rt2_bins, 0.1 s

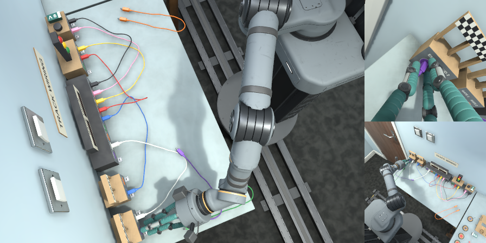R 692 361 49, 88 2 -48, 48 0 88, 21. Base. Camera 575 348 1078, -10 -25 -96, -93 37 0

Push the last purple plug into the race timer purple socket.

0 119 128 135 128 127 125 213 128 128 128
